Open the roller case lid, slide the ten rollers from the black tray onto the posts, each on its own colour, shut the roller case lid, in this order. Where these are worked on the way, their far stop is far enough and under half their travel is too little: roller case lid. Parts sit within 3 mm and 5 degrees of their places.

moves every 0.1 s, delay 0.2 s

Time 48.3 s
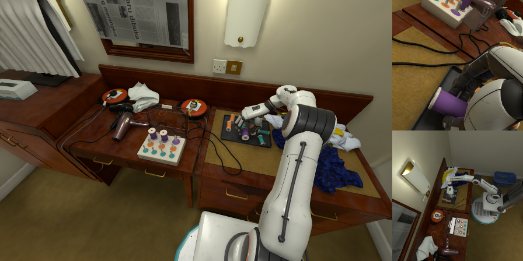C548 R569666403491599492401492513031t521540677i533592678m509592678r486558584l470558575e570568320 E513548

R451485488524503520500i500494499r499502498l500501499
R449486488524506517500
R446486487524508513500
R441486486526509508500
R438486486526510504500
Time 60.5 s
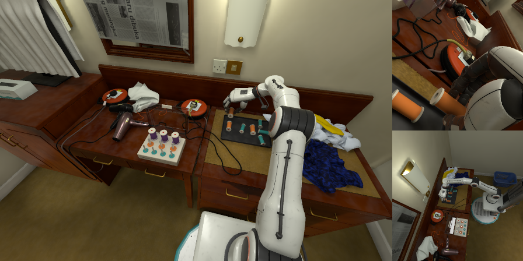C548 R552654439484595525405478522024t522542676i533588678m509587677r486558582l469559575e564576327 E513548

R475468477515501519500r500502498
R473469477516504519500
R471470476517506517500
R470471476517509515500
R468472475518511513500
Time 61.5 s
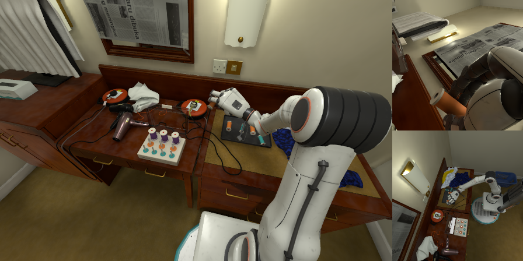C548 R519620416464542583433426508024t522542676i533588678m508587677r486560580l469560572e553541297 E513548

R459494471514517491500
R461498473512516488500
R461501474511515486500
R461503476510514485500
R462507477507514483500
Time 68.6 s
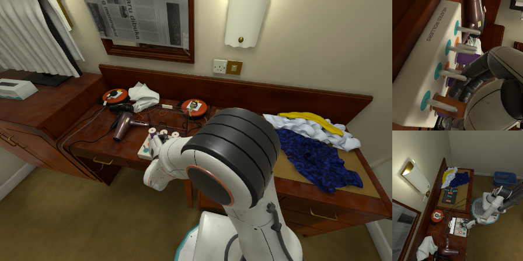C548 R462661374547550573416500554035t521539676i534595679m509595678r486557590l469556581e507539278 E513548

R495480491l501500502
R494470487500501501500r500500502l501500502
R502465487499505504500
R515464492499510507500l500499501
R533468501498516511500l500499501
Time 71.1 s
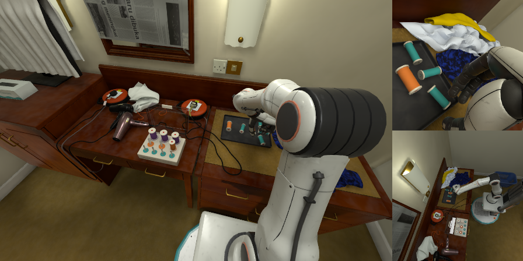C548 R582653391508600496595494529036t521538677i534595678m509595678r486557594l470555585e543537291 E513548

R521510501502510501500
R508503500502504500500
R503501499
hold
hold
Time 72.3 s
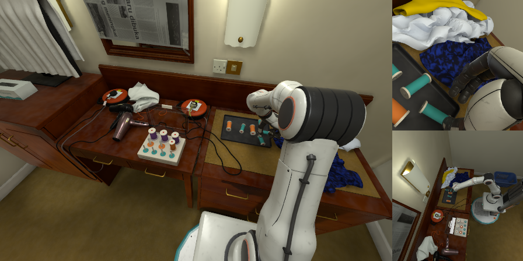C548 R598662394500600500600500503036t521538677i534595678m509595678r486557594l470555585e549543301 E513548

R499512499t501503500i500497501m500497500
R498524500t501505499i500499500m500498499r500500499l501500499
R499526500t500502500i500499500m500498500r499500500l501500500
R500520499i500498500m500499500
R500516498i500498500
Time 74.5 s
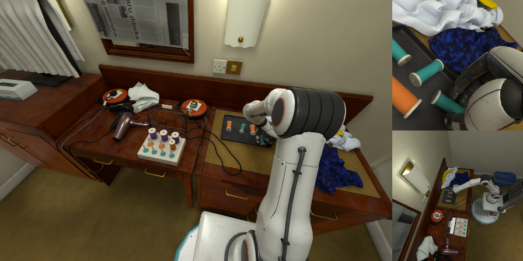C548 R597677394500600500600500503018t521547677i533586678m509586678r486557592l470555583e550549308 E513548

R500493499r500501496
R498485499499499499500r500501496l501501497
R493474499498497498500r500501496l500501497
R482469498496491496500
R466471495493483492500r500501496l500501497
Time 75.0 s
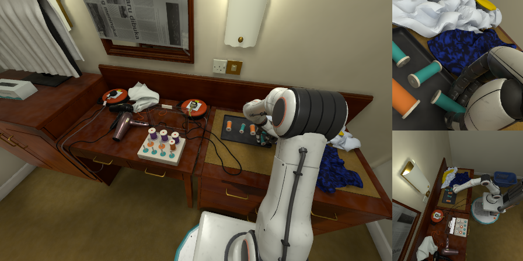C548 R597674394500600500600500504017t521547677i533585678m509585678r486557586l470557577e550548307 E513548

R451478493490475487500
R440483491488469484500
R435487489487466482500r499502498l500501499
R433489487487464481500
R433489486489464480500
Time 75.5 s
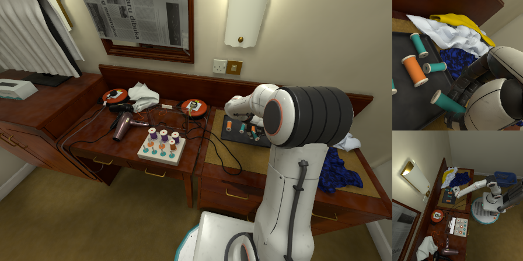C548 R578660391522597489590484540017t521547677i533585678m509585678r486558581l469558573e539540297 E513548

R435490486491464480500
R434490485491464480500
R435490483493464480500
R437491483495465480500
R439491483496466480500
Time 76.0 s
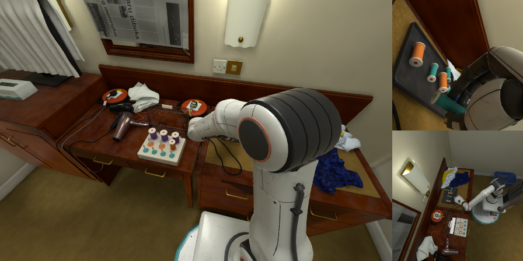C548 R543653384563578501535471589017t521547677i533585678m509585678r485560580l469559573e525536286 E513548

R438491482498466480500
R439491482500467481500
R439491483501468481500
R441491484503469482500
R442491484504470484500
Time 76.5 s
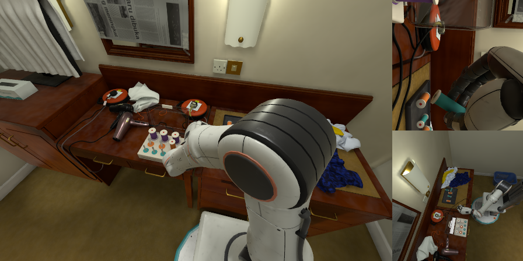C548 R509646377575549545463476590017t521547677i533585678m509585678r485560580l469559573e518535276 E513548

R443491484505472484500
R442491485507473485500
R442491486508474487500
R445491486508476488500
R451492487508479490500
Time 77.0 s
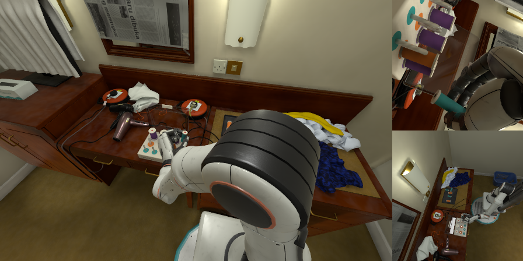C548 R476639371552520583417490554017t521547677i533585678m509585678r485560580l469559573e513535272 E513548

R462494490507484493500
R476496494504490496500
R488498497502494498500
R496499499
hold
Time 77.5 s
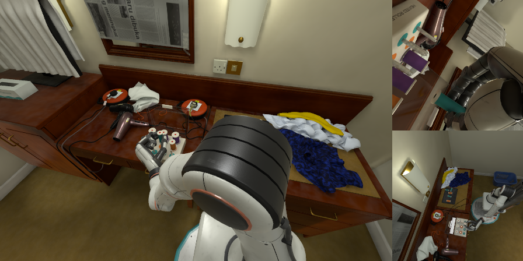C548 R452635366526501597403500526017t521547677i533585678m509585678r485560580l469559573e508537272 E513548

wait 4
R501499500
hold
hold
R501510499i500495499m499494497r500502499
R501520498
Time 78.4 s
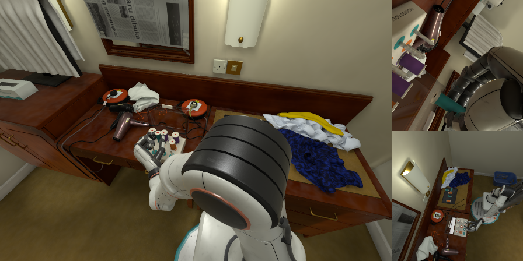C548 R450634365522500598402500522017t521547677i533585678m509585678r485560580l469559573e508537272 E513548

R500524498
R501523498
R501519499
R501514499
R501509500
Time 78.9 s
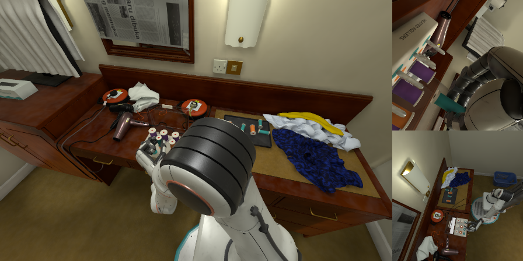C548 R450644365522500598402500522017t521547677i534585678m509585678r486561579l469559572e499542277 E513548

R501506500
R501506500
R501506499
R501506499
R501507500
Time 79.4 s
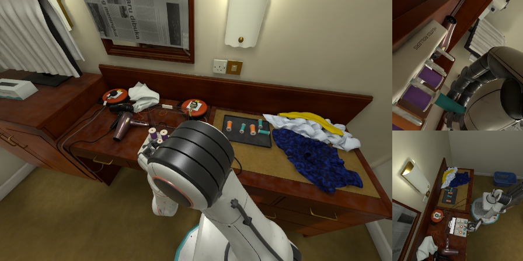C548 R450650365522500598402500522017t521547677i534585678m509585678r486561579l469559572e495546280 E513548

hold
hold
hold
hold
R501506500
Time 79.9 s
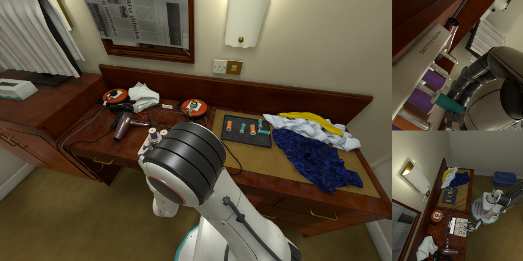C548 R450652365522500598402500522017t521547677i534585678m509585678r486561579l469559572e492548281 E513548

R501513500
R501515500t500510498i499494498
R501514500
R501513499
R502512499
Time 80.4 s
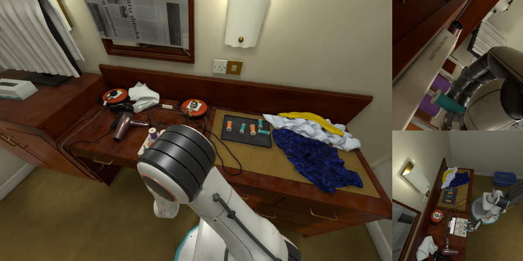C548 R449658365522500598402500522017t521547677i534585678m509585678r486561579l469559572e489552283 E513548

R502506500
R502502500
hold
hold
Rt500508498i499495499m500496499
Rt500503499i500498499m500498499
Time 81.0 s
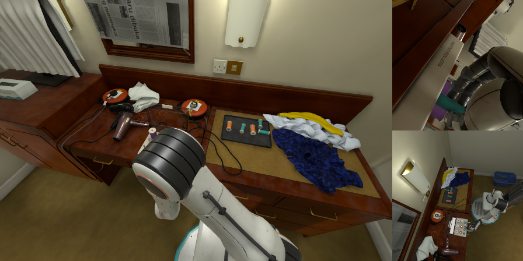C548 R449662365522500598402500522017t521547677i534585678m509585678r486561579l469559572e485556285 E513548

Rt500499500i500501500m500501500
Rt500498500i500501500
Rt500498500i500502500m500502500
Rt500497500i500502500m500502500
Rt500494500i500505500m500505500r500499502l500499502
Rt500496500l500500504
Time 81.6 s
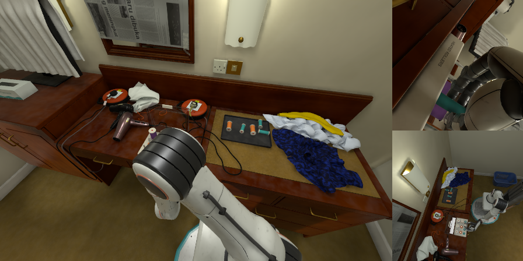C548 R450662365522500598402500522021t521546677i534588679m509588678r486561579l469559572e485556285 E513548

Ri499502500m500502500r500497508l501497507
Rr500498505l501499504
Rt501501500r500498509l501498507
Rr500499507l501498504
R500498499r500499506l501498504
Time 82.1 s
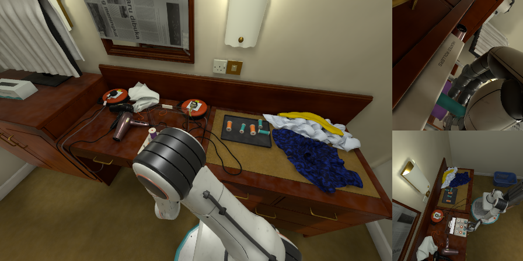C548 R450662365522500598402500522030t521541677i534592678m509592678r486558586l469557579e485556285 E513548

R500496498l501500502
R500491495
R499480490
R499470486500501502500
R505464489499505506500
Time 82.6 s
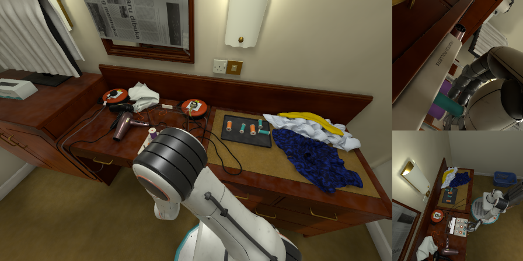C548 R449660364522500598402500522029t522542677i533592678m509592678r486557593l470556584e486554283 E513548

R515463498497510511500
R527465513495517519500
R539469526495523526500
R546474533496527530500
R549478536497529532500
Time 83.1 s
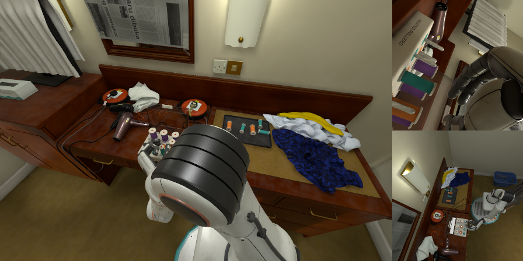C548 R456643362535510593408485536029t522542677i533592678m509592678r486557593l470556584e500541273 E513548

R549482537499530533500
R550485537501531534500
R551490536503531533500
R551495535504531532500
R552501535506531531500
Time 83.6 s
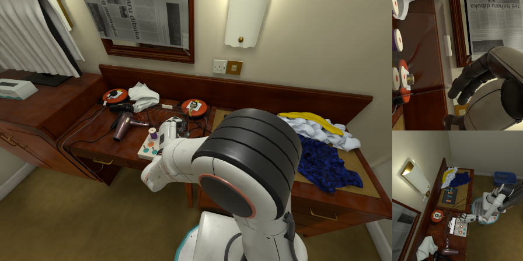C548 R483634380560547565462446575029t522542677i533592678m509592678r486557593l470556584e511536275 E513548

R553505536507532530500
R553511535508533528500
R553515534510534527500
R554521533511534527500
R554525533512533526500
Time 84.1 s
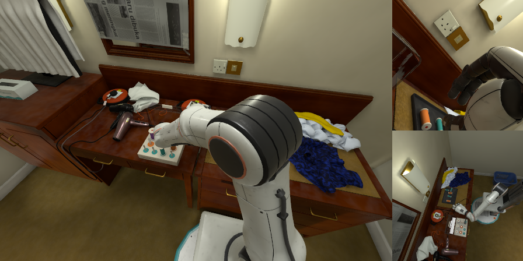C548 R511637397551578536543440568029t522542677i533592678m509592678r486557593l470556584e515539286 E513548

R554529532513534524500
R552531530513533522500
R548530527513531519500
R542527523512527516500
R528518515508518511500
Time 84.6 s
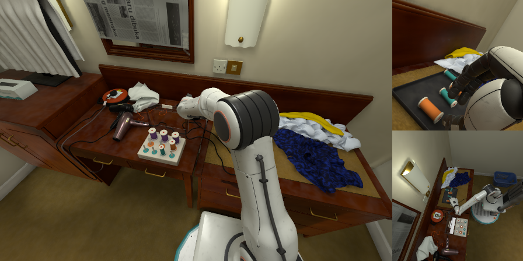C548 R537652415528591529594467511029t522542677i533592678m509592678r486557593l470556584e520550306 E513548

R517510507505510506500
R507503502
hold
hold
R501499499
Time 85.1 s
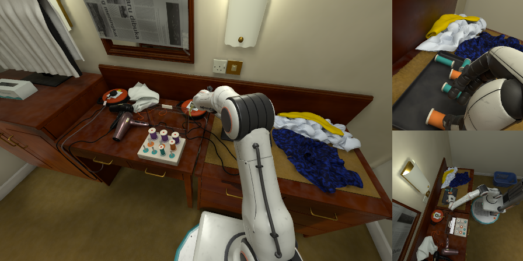C548 R550661423520592534597486479029t522542677i533592678m509592678r486557593l470556584e525558316 E513548

R501500499500500501500t500498500i500501500m500501500
R502504499501500504500t500497500i500502500m500502500
R503509498502501507500
R503511498502501509500
R502512498502500508500
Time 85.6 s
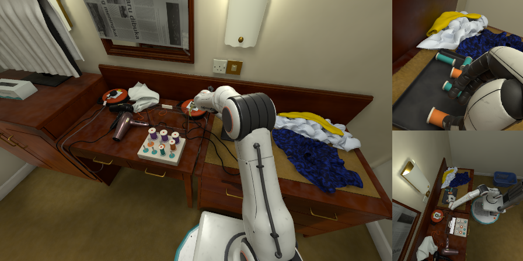C548 R551663423517592535597490479032t521540677i533593678m509593678r486557593l470556584e526557316 E513548

R502515498501500505500
R501520498
R500518499
R500513499
R501509498
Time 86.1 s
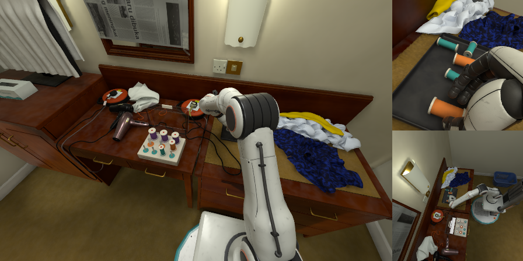C548 R551671423508593536598500478034t521539677i533594678m509594678r486557593l470556584e528558317 E513548

R501506498
hold
R500501499m500501500
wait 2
Rt500505500i500496500m500499501
Rt500507500i500494500m500496501
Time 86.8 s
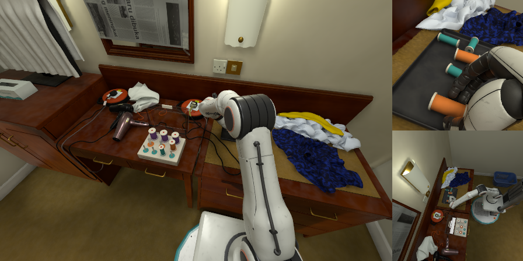C548 R551676423509593536598499478033t521539677i533594678m509593677r486557593l470556584e528560319 E513548

Ri500494500
Rt500502499m500495500
Rt500503499i500497499m500499500
Rt500508498i500496499m500498499r500500499l500500499
Rt501512497i499495498m500497498r500500496l500500496
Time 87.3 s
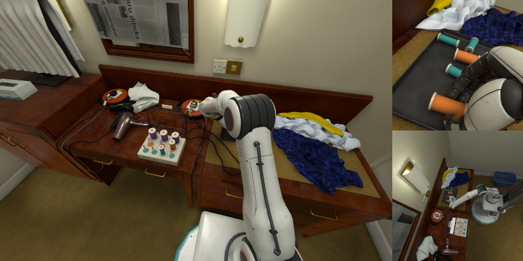C548 R551676423509593536598499478026t521543677i534589679m509590678r486557593l470556584e528560319 E513548

Rt501513497l501501496
R500500499i499494498m499496499r500500496l501501496
R500496499r500500496l501501497
R500490499r500501496l501501497
R498479497500497499500t502509498r500501496l500501497
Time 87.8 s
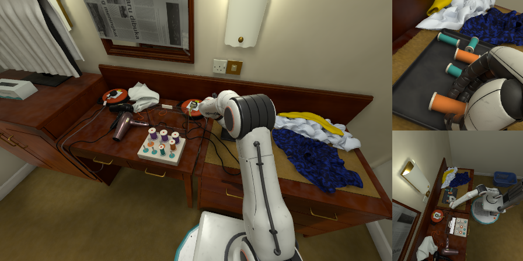C548 R551676423509593536598499478024t521545677i534589678m509591677r486557589l470557580e528560319 E513548

R493468494499494497500t502507498i499495499m500497499r500501496l500501497
R484463487496486494500t502508498r500501496l500501497
R474464479493477489500t501509498i499494499m500496499r500501496l500501497
R466469472491470485500t501510497i499493498r499501497l500501497
R460474468490465483500t501511497r499502498
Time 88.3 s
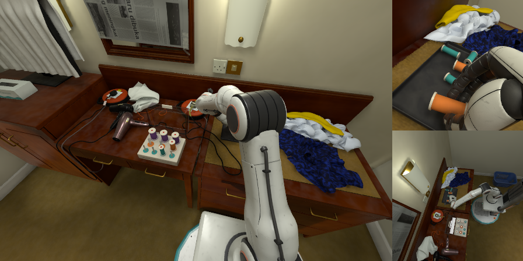C548 R545662418509594534600492494024t522545677i534589679m509591678r486558582l470558575e527552311 E513548

R458477467491463482500
R457478468492463481500m500496498r500502499
R457480470493464480500
R456481470494464480500
R455483472495464480500
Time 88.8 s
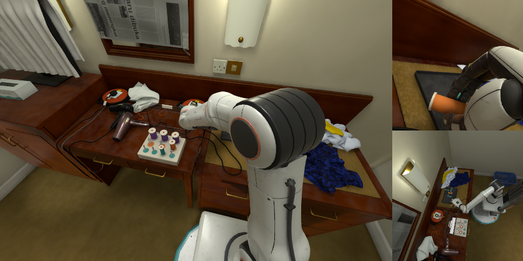C548 R524648402523593529572464559024t521545677i534589678m509590678r486560580l469559572e524538289 E513548

R455485474495464480500
R454489476496464479500
R453491478498465478500
R451493480500466477500
R450494482500466477500
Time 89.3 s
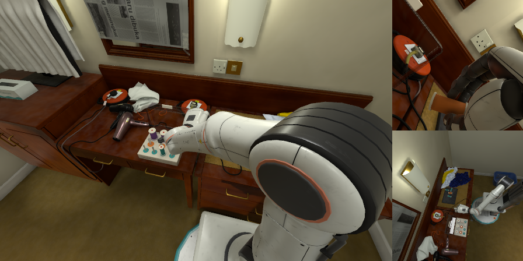C548 R499640388538582542500454589024t521545677i534589678m509590677r486561580l469559572e526531272 E513548

R449497484501466476500
R448499487503466475500
R448502489504467475500
R447503491506468475500
R452504493507471477500
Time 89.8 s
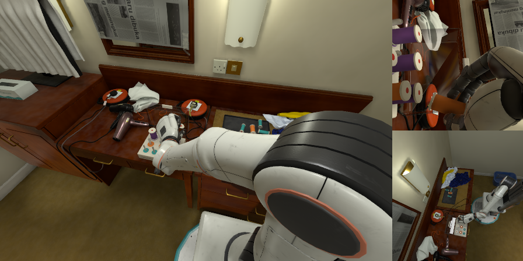C548 R470637381539559570429471564024t521545677i534589678m509590677r486561580l469559572e526531267 E513548

R458504494506475480500
R470503497504482487500
R484501499502489494500
R494500500501495498500
hold
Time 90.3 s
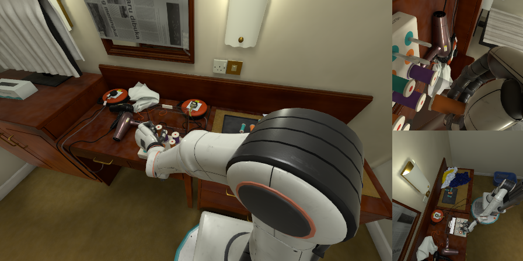C548 R447637378522538590403499525024t521545677i534589678m509590677r486561580l469559572e520532270 E513548

Rt501509498i499494498m500497499
Rt501508498i499495498m500498499
R501500500
R501506499500499502500
R501512498501499504500l500500501
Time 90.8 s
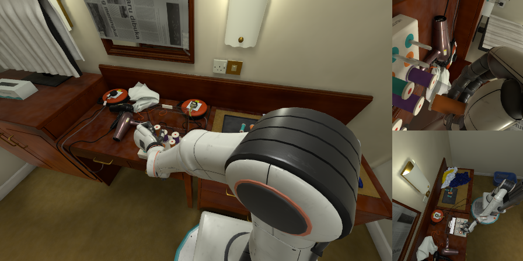C548 R446637378520537590402500522024t521544677i534589678m509590677r486561580l469559572e520533270 E513548

R501514498501500505500
R501513498501500504500t501509498i499494499m500497499
R501512499501500502500t501510498m499496499l501500500
R501512500t501511497i499493498
R501509500
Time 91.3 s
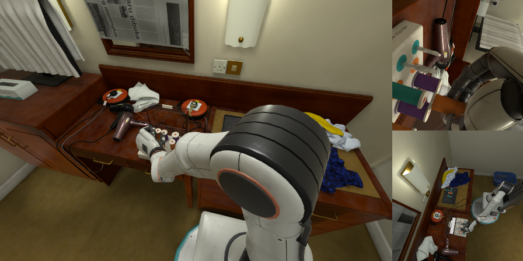C548 R446644377517538591402493521024t521544677i533589678m509591677r486561580l469559573e516534274 E513548

R501506499t501508498i500494498m500498499
R501506499
R501506500i499495499
R501506500m500497499
R501506499
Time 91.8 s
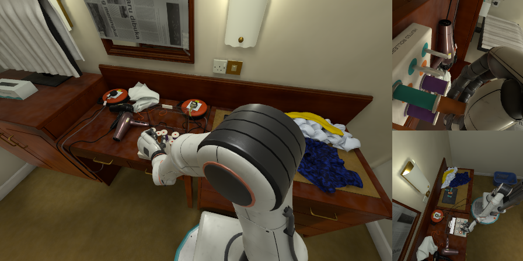C548 R446649378517537591403493521024t521544677i534589678m509591677r486561580l469559573e512536277 E513548

R501504499
hold
hold
hold
R501501501493501501500
R501504502487501503500
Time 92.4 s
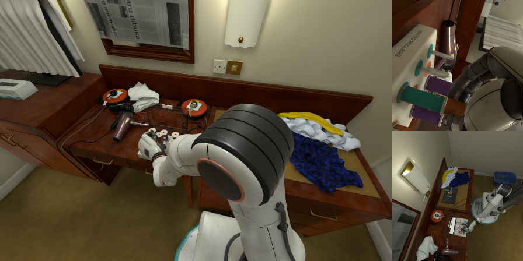C548 R446651378517537591403493521024t521545677i533589678m509591677r486561580l469559573e510538278 E513548

R501504502485500504500
R501505501484499504500t501509498i499493498
R501504501484500504500t501510498m500496499
R501504502484500504500t501510497
R501505502484500505500
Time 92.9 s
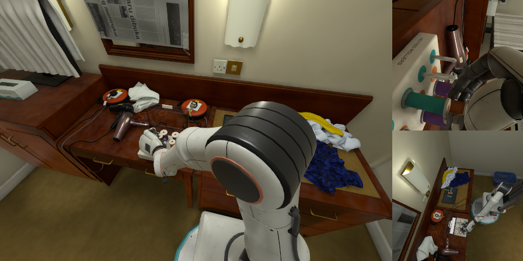C548 R446655378516556581403494523024t521545677i533589678m509591677r486561580l469559573e515536277 E513548

R502505502485500504500
R502505502491500502500t501510498
R502504500497500501500
R501502500
R501501500500500501500t500506499i500496499m500497500
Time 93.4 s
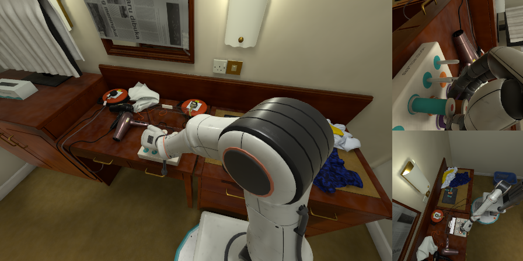C548 R446659378512576564403495525022t522546676i533588678m509590677r486561580l469559573e519535278 E513548

Rm500497499
Rt501508498i499495499
Rt501506498i499496499
Rt500502500i500499500m500499500
Rt500499500i500501500m500501500
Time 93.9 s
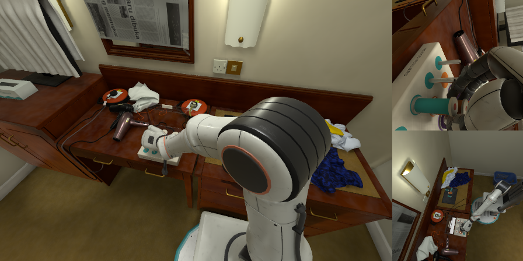C548 R446660378511576563403494525022t521545677i534587678m509590678r486561580l469559573e519535279 E513548

Rt500499500i500502500m500502500
Rt500498500i500502500m500502500
Rt500498500i500503500m500503500
Rt500493500i500506500m500505500r500499502l500499502
Rt501495500i500505500m500503500r500498506l500500504
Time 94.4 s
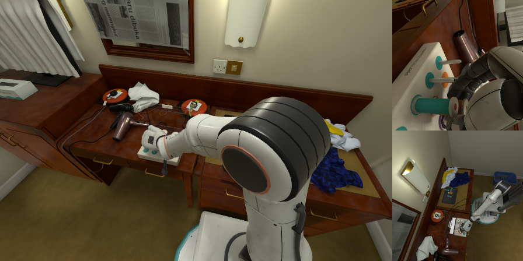C548 R446660378512576563403494525026t521543677i534590678m509592678r486561580l469559573e519535279 E513548

Rm500501500r500498505l501497507
Rm500499500r500498509l501499504
Rl501497505
Rr500499507l501498504
R500498499r500500503l501498504
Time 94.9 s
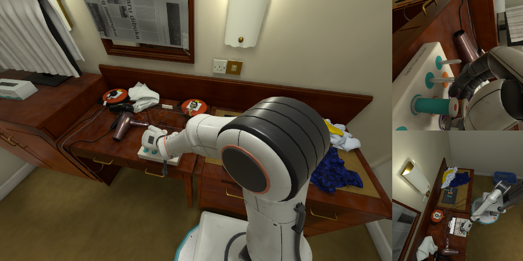C548 R446660378512576563403494525036t521538677i534595678m509596678r486558586l469557579e518535279 E513548

R500495498r500500502
R501489497l500501502
R503479495500501500500
R507470495500502501500
R521467498499505504500
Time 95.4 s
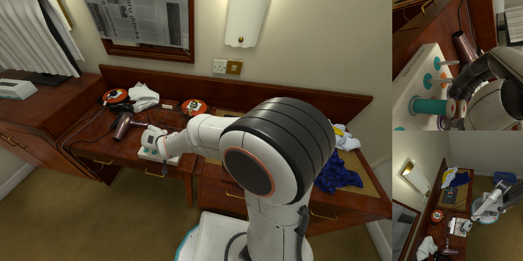C548 R446658378511576564403494525036t521538677i534595678m509595678r486557593l470555584e520534278 E513548

R536469503498509507500
R550474510498513510500
R560480515498515511500
R566484517498516511500
R568486517497516511500
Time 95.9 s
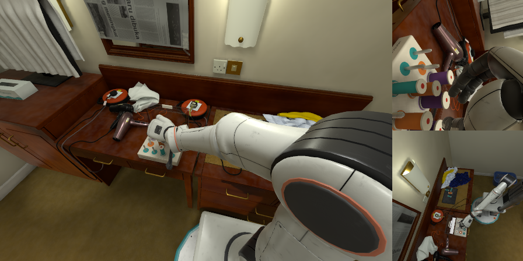C548 R460642378511579561408485537036t521538677i534595678m509595678r486557593l470556585e532529265 E513548

R568489517496517511500
R569492517496517511500
R569494517496517510500
R569494518495518510500
R569495518494518510500
